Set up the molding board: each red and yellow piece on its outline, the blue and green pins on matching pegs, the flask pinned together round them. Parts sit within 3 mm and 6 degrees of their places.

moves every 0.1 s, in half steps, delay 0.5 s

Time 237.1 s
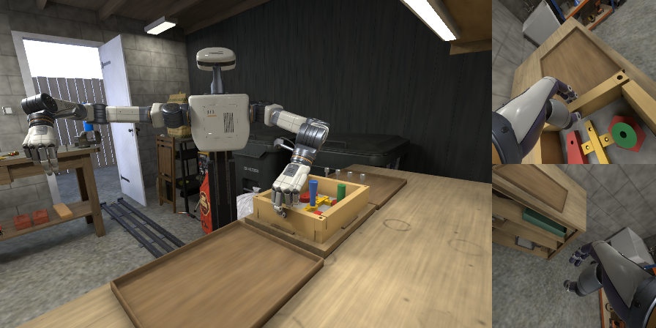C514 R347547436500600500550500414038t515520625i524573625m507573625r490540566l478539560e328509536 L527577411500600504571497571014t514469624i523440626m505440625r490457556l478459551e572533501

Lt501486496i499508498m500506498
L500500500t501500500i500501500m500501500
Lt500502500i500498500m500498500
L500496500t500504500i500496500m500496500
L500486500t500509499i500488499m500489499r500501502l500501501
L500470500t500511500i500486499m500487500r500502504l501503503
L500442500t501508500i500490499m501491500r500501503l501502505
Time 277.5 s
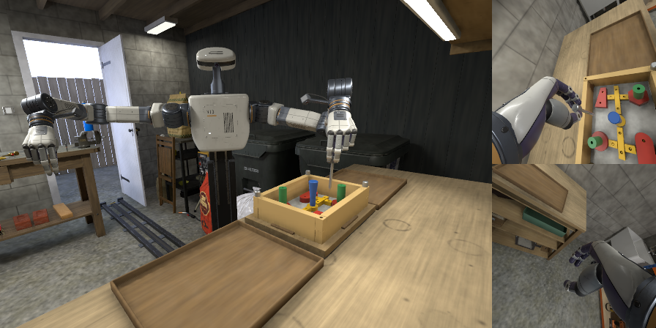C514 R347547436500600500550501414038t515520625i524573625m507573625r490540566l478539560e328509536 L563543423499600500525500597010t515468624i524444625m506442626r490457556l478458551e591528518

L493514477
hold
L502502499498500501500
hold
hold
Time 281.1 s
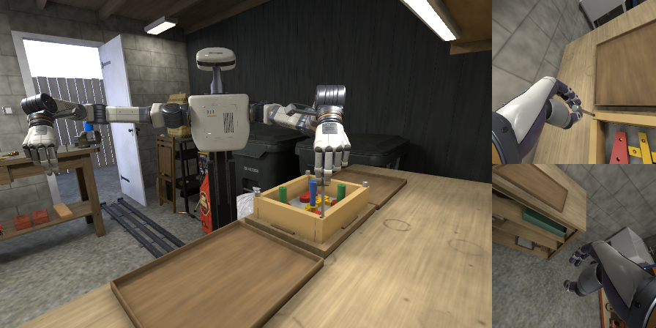C514 R347547436500600500550500414038t515520625i524573625m507573625r490540566l478539560e328509536 L547548392500600495525505597010t516468624i524444625m506443625r490457556l478458551e565523495

L500510500t500488497
L500510500
L500514500
L499500498
hold
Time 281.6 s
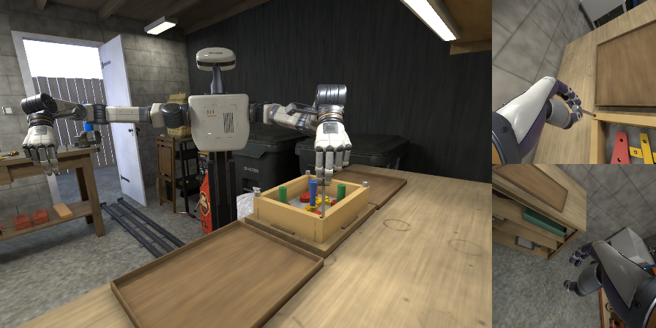C514 R347547436500600500550500414038t515520625i524573625m507573625r490540566l478539560e328509536 L547549391500600495525505597010t516468624i524444625m506443625r490457556l478458551e565523494

hold
hold
L501500502
hold
hold
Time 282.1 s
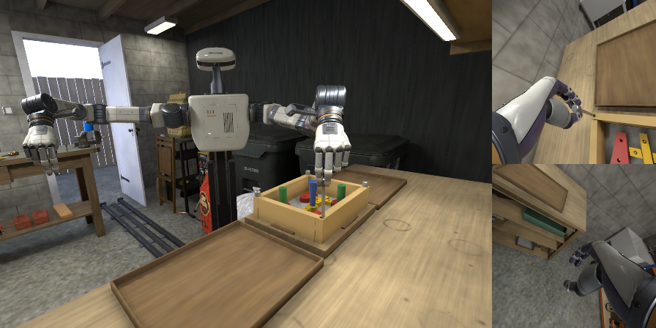C514 R347547436500600500550500414038t515520625i524573625m507573625r490540566l478539560e328509536 L547548391500600495525505597010t515468624i524444625m506443625r490457556l478458551e564523494

L500496500
L501494502
L497494505
L496498509
L496502509
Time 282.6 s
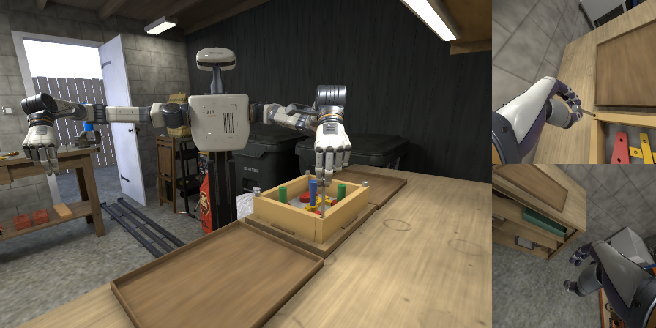C514 R347547436500600500550500414038t515520625i524573625m507573625r490540566l478539560e328509536 L547549391500600495525505597010t515468624i524444625m506443625r490457556l478458551e564523494

L499506504
L500508500
L499508498
L500508500
L500508500
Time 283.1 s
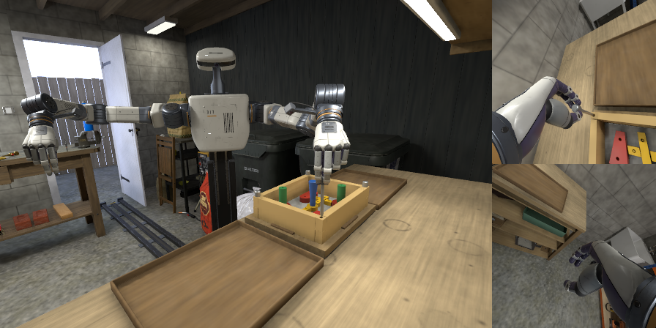C514 R347547436500600500550500414038t515520625i524573625m507573625r490540566l478539560e328509536 L547548392500600495526505597010t515468624i524444625m506443625r490457556l478458551e565523495

Lt499488496m501505498
L500502500
hold
hold
L500504500
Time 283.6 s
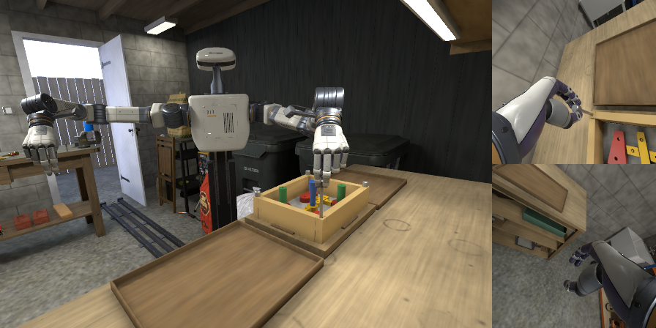C514 R347547436500600500550500414038t515520625i524573625m507573625r490540566l478539560e328509536 L547550392500600495525505597010t515468624i524444625m506443625r490457556l478458551e566525495

L500510500
L502520499
L502526499
L502530499
L500530500t501488497
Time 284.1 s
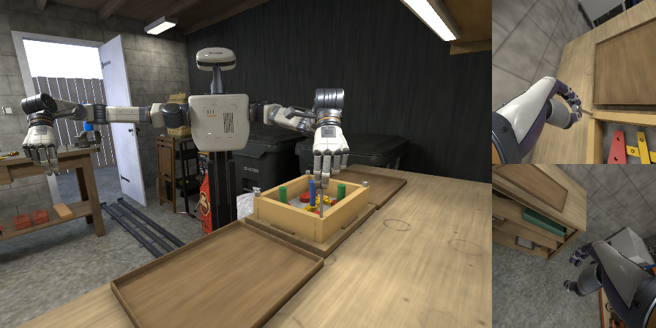C514 R347547436500600500550500414038t515520625i524573625m507573625r490540566l478539560e328509536 L547551392500600495525505597010t514468624i524444625m507442625r490457556l478458551e566525496

L500534500
L500534500
L500532500
L500532500
L501532502
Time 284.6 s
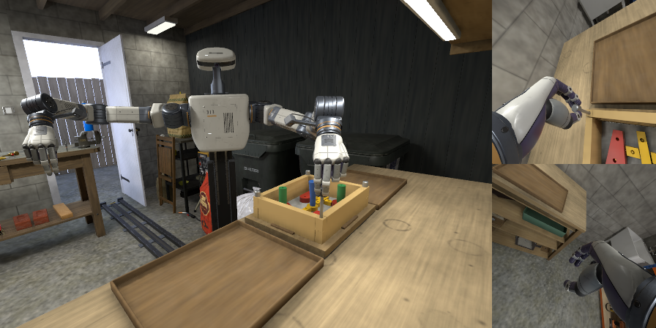C514 R347547436500600500550500414038t515520625i524573625m507573625r490540566l478539560e328509536 L547556392500600495525505597010t514468624i524444625m507442625r490457556l478458551e566528496

L500530500
L500522500
L498514501
L500510500t502488497
L501510502
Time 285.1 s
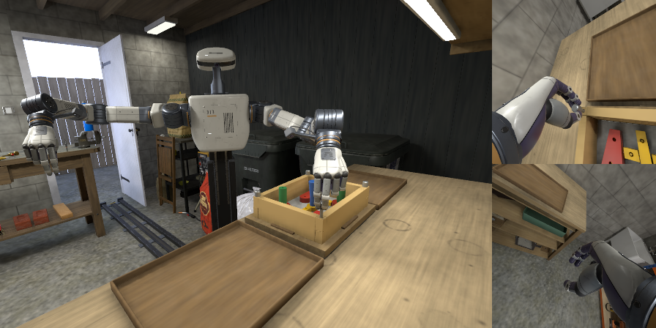C514 R347547436500600500550500414038t515520625i524573625m507573625r490540566l478539560e328509536 L547565392500600495525505597010t514468624i524444625m507442625r490457556l478458551e566532497

hold
hold
hold
L500500500t501494498i499503499m499503499
L500498500t500501500i500501500m500501500
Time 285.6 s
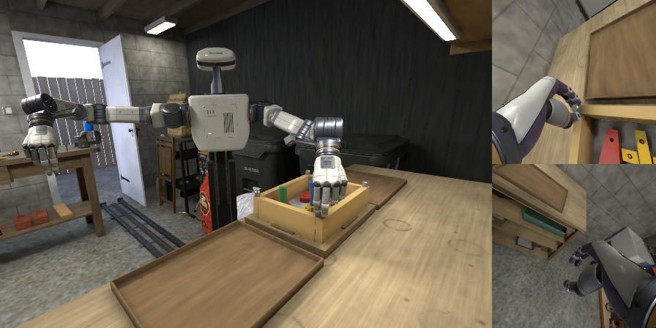C514 R347547436500600500550500414038t515520625i524573625m507573625r490540566l478539560e328509536 L547570392500600495525505597010t515468624i524444625m507442625r490457556l478458551e566535497

Lt500502500i500498500m500498500
L500496500t500504500i500496500m501496500
L500486500t500509500i501487500m500489500r500501502l500501501
L501472502t500506500i500488500r500504504l501503503
L508450514t500502500i500493500r500501505l500501504
L517434530m499499500r500501503l500501503e539476520
L534440559500498500500r500499504l500499504
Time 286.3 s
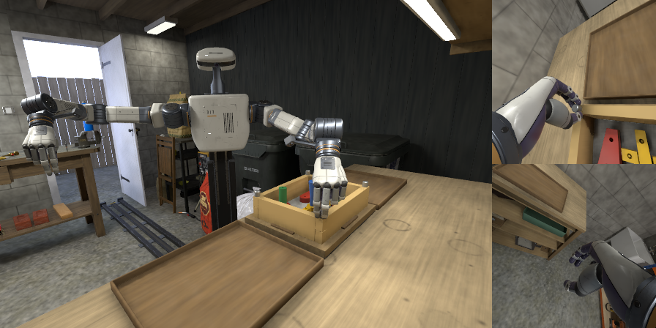C514 R347547436500600500550500414038t515520625i524573625m507573625r490540566l478539560e328509536 L547570392500600495525505597013t515470625i524443626m507441626r490457556l478458551e566535498

L547460584l501501504
L556478598502496501500r500499503l501501504
L558486600r500500502
L556490600504498501500
L556490600504498501500r500501501
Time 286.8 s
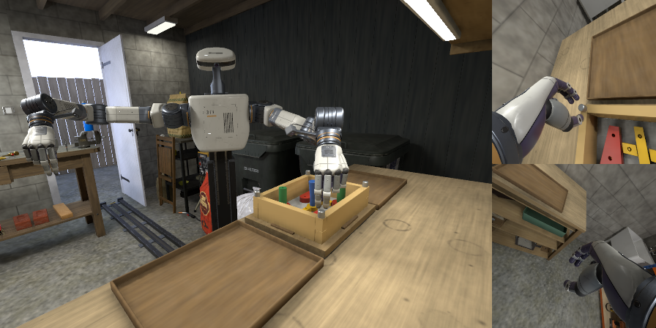C514 R347547436500600500550500414038t515520625i524573625m507573625r490540566l478539560e328509536 L549561395500600495525505597030t515476624i524430626m507430626r490459561l478460555e570532499

L556490600r500501501
L557490602502498501500
L556490600504496501500e549482598
L557490602e545474606
L556490600502498501500e540464609
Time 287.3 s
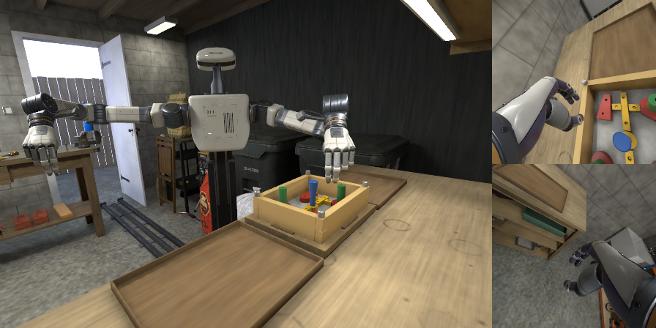C514 R347547436500600500550500414038t515520625i524573625m507573625r490540566l478539560e328509536 L562554418500600495523504597030t515476625i524431626m506431626r490459565l479461559e589533518

L556490600502498501500e532460609
L558488600
L556488598502498501500
L555490596
L549490588502498501500
